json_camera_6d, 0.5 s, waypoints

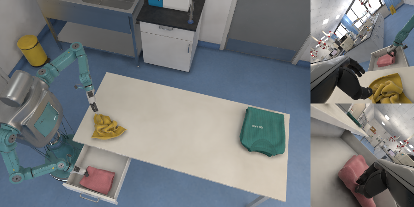R -522 534 1958, 22 56 80, 93 13 -34, 2, tips 14 31 125, 21 47 124, 5 51 127. L -438 27 1868, 10 65 76, -38 -68 63, 45, tips 15 -17 124, 21 -77 125, 4 -77 125. Base. Camera 2678, -3 -52 -85
{"right": {"position": [-0.522, 0.534, 1.958], "rotation": [0.289, -0.822, 0.492, 0.933, 0.125, -0.338], "gripper": 0.002, "thumb": [0.014, 0.031, 0.125], "index": [0.021, 0.047, 0.124], "middle": [0.005, 0.051, 0.127]}, "left": {"position": [-0.438, 0.027, 1.868], "rotation": [-0.922, 0.345, -0.179, -0.377, -0.680, 0.629], "gripper": 0.045, "thumb": [0.015, -0.017, 0.124], "index": [0.021, -0.077, 0.125], "middle": [0.004, -0.077, 0.125]}, "base": [0.000, 0.000, 0.000]}

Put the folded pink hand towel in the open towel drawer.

{"right": {"position": [-0.525, 0.535, 1.961], "rotation": [0.288, -0.821, 0.492, 0.935, 0.130, -0.331], "gripper": 0.030, "thumb": [0.015, 0.021, 0.124], "index": [0.021, 0.075, 0.127], "middle": [0.003, 0.073, 0.127]}, "left": {"position": [-0.438, 0.027, 1.868], "rotation": [-0.922, 0.345, -0.179, -0.377, -0.680, 0.629], "gripper": 0.045, "thumb": [0.015, -0.017, 0.124], "index": [0.021, -0.077, 0.125], "middle": [0.004, -0.077, 0.125]}, "base": [0.000, 0.000, 0.000]}
